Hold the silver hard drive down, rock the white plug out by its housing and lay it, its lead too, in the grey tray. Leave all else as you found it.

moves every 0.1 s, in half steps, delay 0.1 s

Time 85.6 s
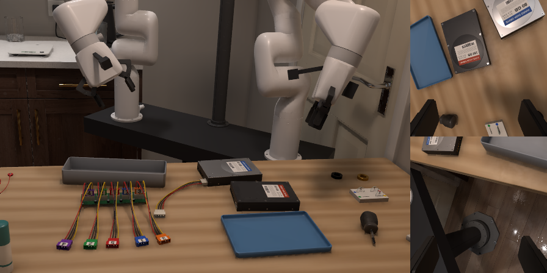C521 R447590553555581480422541453089e431508665 L571584502467593482517525595089e569509615

hold
R509502498 L492500498
R522506496498502501491 L479502494500498500492
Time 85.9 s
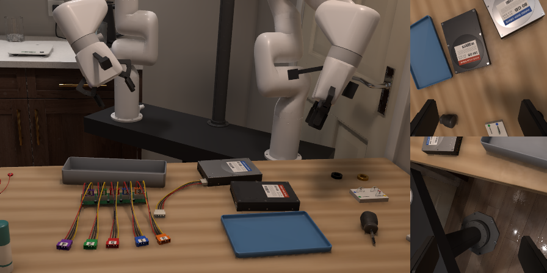C521 R448590553555581480422541453089e431508665 L571584501467593482517525595089e569509615

R548512493493504504500 L454502487500494500500
R572518489490508506486 L430504483499490498486
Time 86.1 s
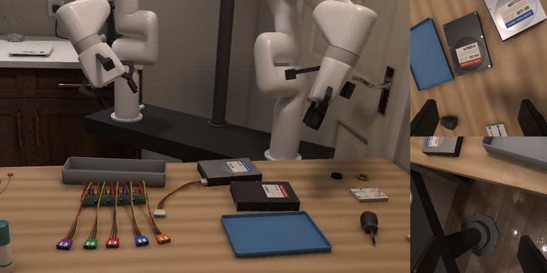C521 R452592552554581478421539453080e432508665 L567584500467593482515524596081e569509615

R590520482488510507500 L413506478499488498500
R599526480485510508493 L405508477499486498494
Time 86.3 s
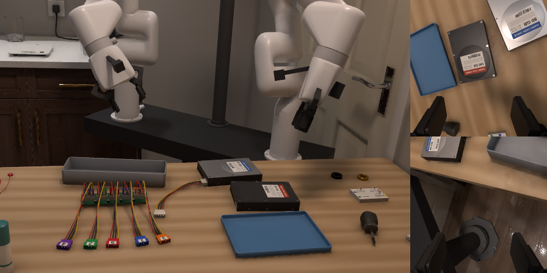C521 R460594550551581473419536454074e434508666 L558585498469593480512525596075e569509615

R602526479483510508500 L402510479499486498500
R604524477483510508493 L399510482497486497495
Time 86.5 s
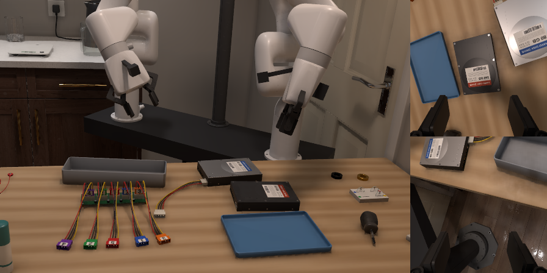C521 R471596548548581467417531455067e435508665 L549586496471593478507525597069e568509614

R603524473483512508500 L399512484497486497500
R603522473483512508494 L399516489497486497494e488498482
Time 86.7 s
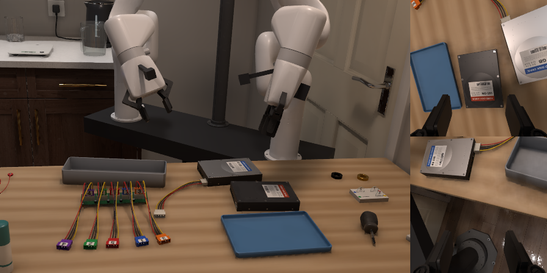C521 R481599545545581461414527456060e437509661 L539587494473593476502525597064e568509612

R602522470483512508500 L398518494497486497500e486498482
R598520467483512508494 L402522500497484497495e489498478
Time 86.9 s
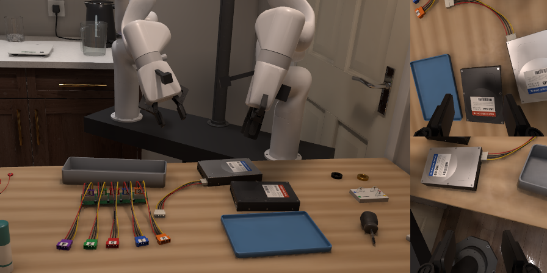C521 R490601542541580456412522458055e440510657 L528589494475593475498526597058e567508610

R601520464483512508500 L405524505497484497500e492498477
R602518462483512508495 L403530512497486497500e491498475
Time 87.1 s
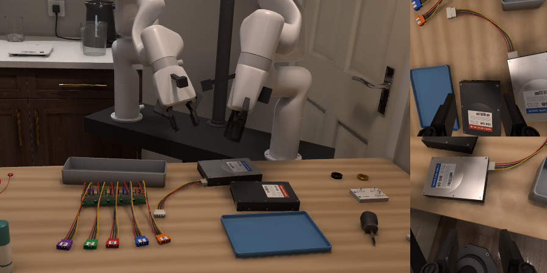C521 R501603539537579450410517461049e444513651 L518591494478594472492526596053e566508607

R599518459483510508500 L414532518498486499500
R597518457483510508495 L425532523498488499497
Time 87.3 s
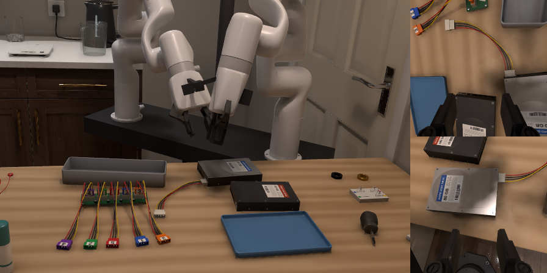C521 R510605535533577445408513463044e452516648 L509595496480594471488527596053e565508604

R594514452481510507500 L447526520498490499500
R594508447481512507497 L464520519
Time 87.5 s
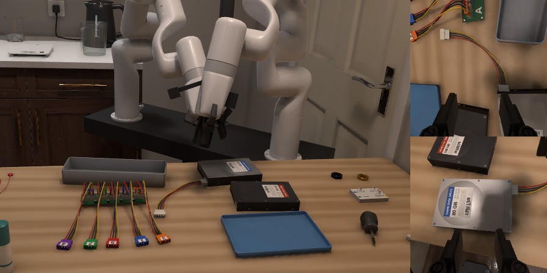C521 R520607530529575440406509466039e462521646 L503597498481594470485527595050e565508602

R585506447483510508500 L485510508498496499500
R577502447483510508500
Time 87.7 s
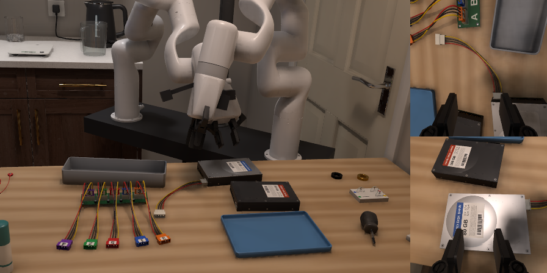C521 R529608525525572435405505469036e473528645 L501599499482593469483528595050e565508602

R556502457488508505500
R538500469491506504500 L502500501
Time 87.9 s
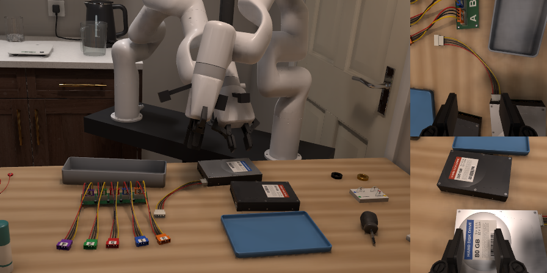C521 R535608520521570432404502472036e479534645 L501599499482593469483528594050e564508602

R519498483
R506500493
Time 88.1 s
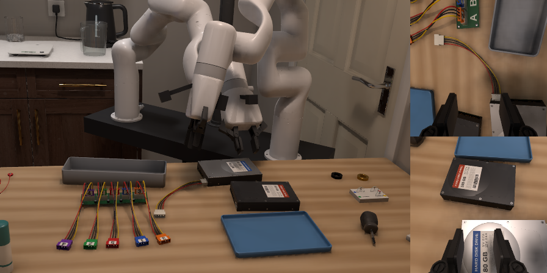C521 R537608518520569430404500473036e482537644 L501599500482593469483528594050e564508602

hold
hold
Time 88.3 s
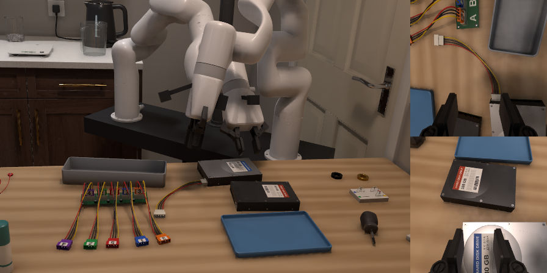C521 R537608518520568430404500473036e482537644 L501599500482593469483528594050e564508602

R502500501
R502502501500500500464 L500502500
R507508498 L500508500505500497500
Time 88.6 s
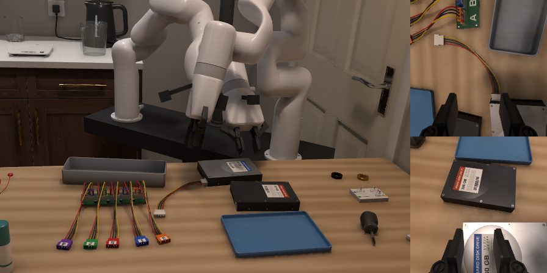C521 R538608518520568430404500473036e482537644 L501599500482593469483528594050e565508602

R511518497 L502516501510498494496
R514532496 L502526501515494490500
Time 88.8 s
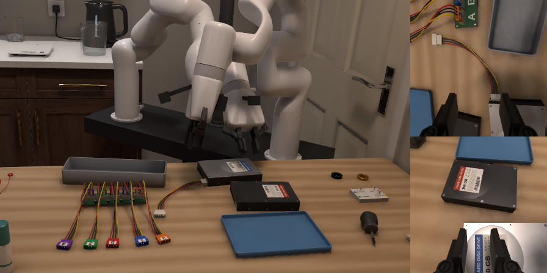C521 R539609518520568430404500473010e483538644 L501600499484595472483525595047e565508599

R511538497 L498534506523490486495
R507530498 L499538504526490482500
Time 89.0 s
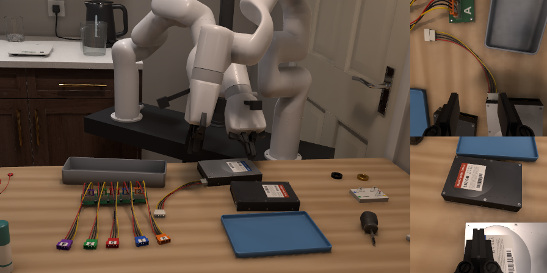C521 R540613517520569430404500473000e484541643 L500604500489597479481519596042e568508591

R502520499 L506538500526488482497
R500514500 L503544503526490482500e540536380
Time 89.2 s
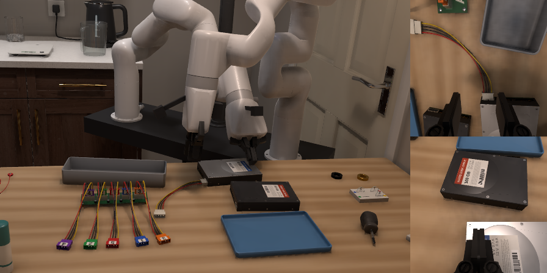C521 R540615517520568430404500473000e485542642 L501608500496599487478512597039e574510578

R499516502 L507552504526490482500
R499516502 L515558506521492485500
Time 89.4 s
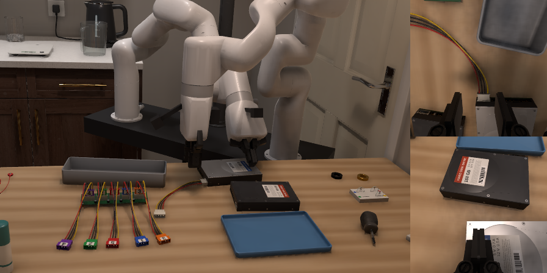C521 R540617517520568430404500473000e485543642 L502613500502600496475504597039e577514567

R499518504 L518554509513494491500
R499524504 L514538508505498495500
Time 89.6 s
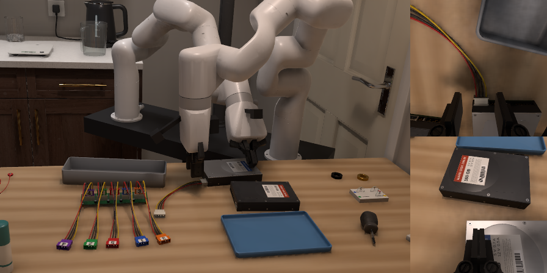C521 R540617517520568429404500473000e486543642 L504618501506600501473500596039e577516562

R498530506 L512524503
R498532506 L504510501
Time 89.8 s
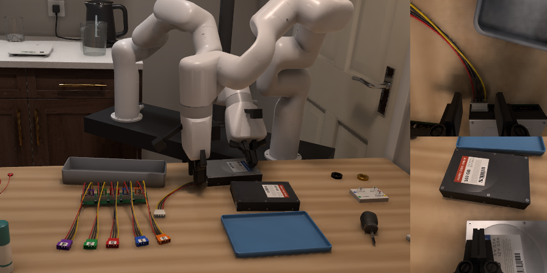C521 R540617517521567429404501473000e486543642 L505621502507600502473500596039e577517561

hold
hold
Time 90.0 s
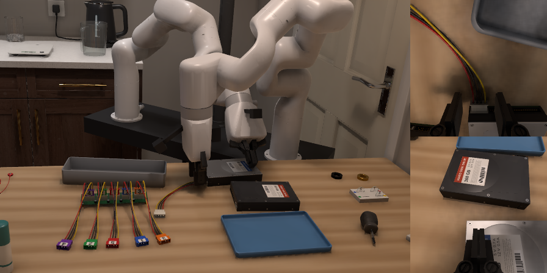C521 R540617517521567428404501473000e486543642 L505622502507600502473500596039e577517561

hold
R500536506 L504506501
R500540508 L508512502499500502495
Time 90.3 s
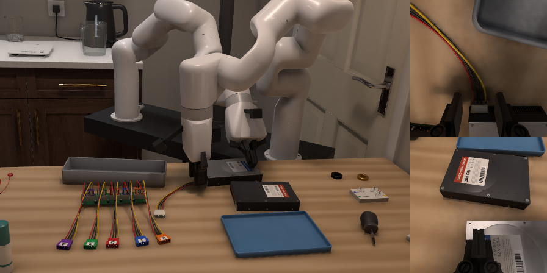C521 R540617517521567428404501473000e486543642 L505622502507600502473500596039e577517561

R501544511 L508514502
R501548511 L506512500500498500491
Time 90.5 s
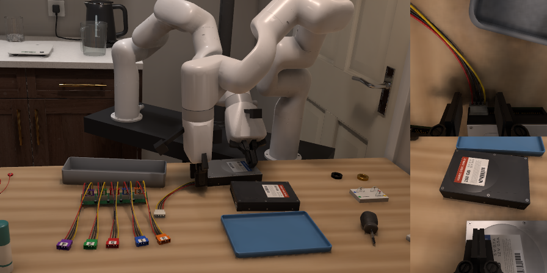C521 R540617517521566428404501473000e486543642 L506623502506600502473500596034e577517562

R501550513 L501508502500500500500
R501552513
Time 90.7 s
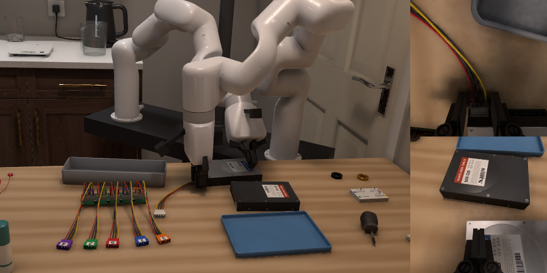C521 R540617517521566428404501473000e486543643 L506624503507600502473500596030e577517561

L501500498
R503552513
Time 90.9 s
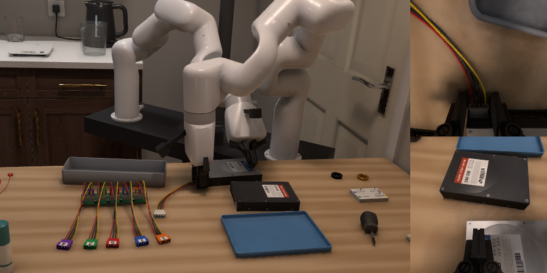C521 R540617517521565427404501473000e486543643 L506624503506600502473500596030e577517561

L501500498500500500470
hold
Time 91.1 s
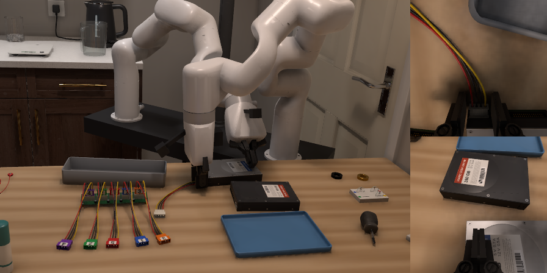C521 R540617517521565427404501473000e486543643 L506624503506600502473500596023e577517561

hold
hold
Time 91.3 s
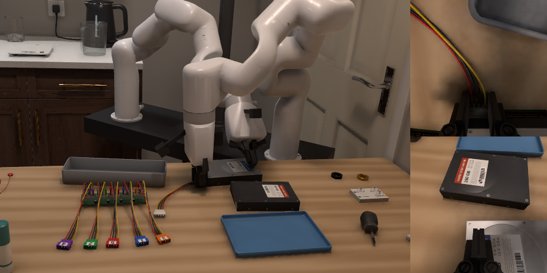C521 R540617517521565427404501473000e486543643 L506624503506600502473500596022e577517561

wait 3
L499500498
L488500497
L479500494
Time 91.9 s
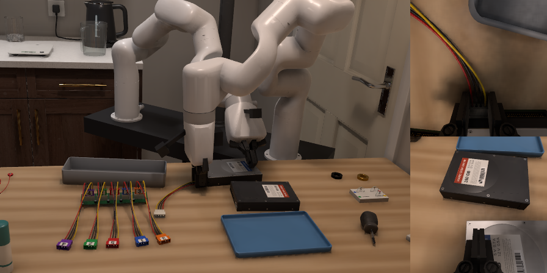C521 R540617517521565427404501473000e486543643 L506624502507600502473500596022e577517561

L472500490499496502500
L474500489498492506500
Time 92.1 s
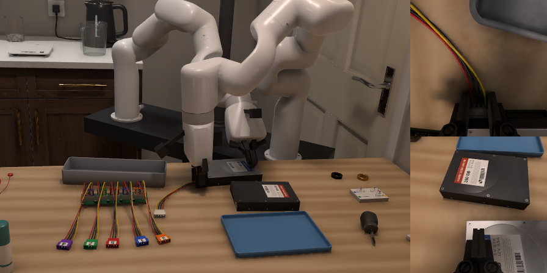C521 R540617517521565427404501473000e486543643 L506624502509600503472500596022e576518560

L481500495499498504500
L487500501498508506500
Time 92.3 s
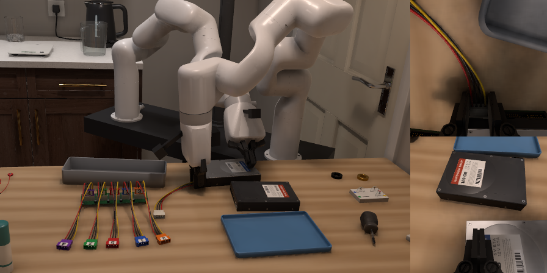C521 R539617517520565427403500474000e486544642 L505624502508600503469500595022e576518559

L484500504498516506500
L484500504499518504500
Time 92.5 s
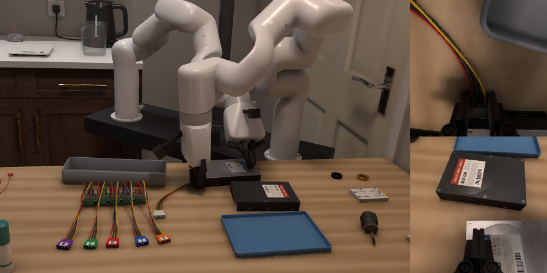C521 R539617517520565427403500474000e486544643 L505624502508600503472500596022e576518560

L485500502499506504500
R509552519 L486500498499494504500
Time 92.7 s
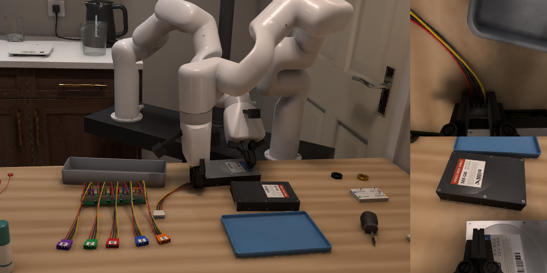C521 R539617517520565427403500474000e486544643 L505624502509600502477500597022e576518560

L485500496499486504500
L485500494499486504500
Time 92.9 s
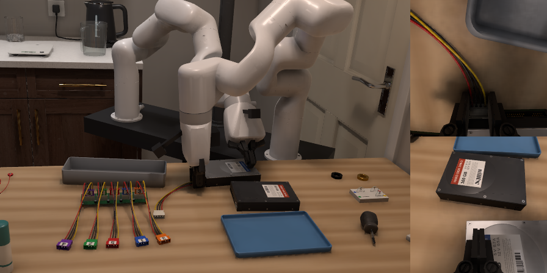C521 R539617517520565427403500474000e486544643 L505624502508600502473500596022e576518559

L484500498498496506500
L484500500498510506500
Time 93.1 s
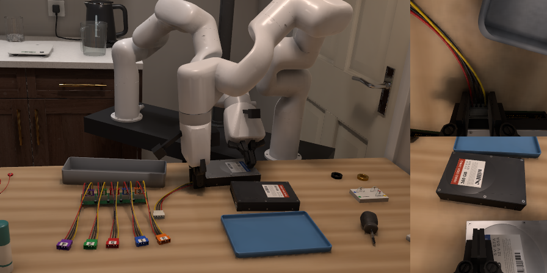C521 R539617517520565427403500474000e486544643 L505624501508600503469500595022e576518559

L482500503499518504500
L482500503499516504500
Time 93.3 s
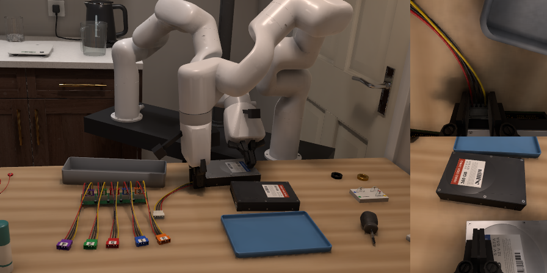C521 R539617517520565427403500474000e486544643 L505624502508600503473500596022e576518559

L483500501499506504500
L486500498499494504500
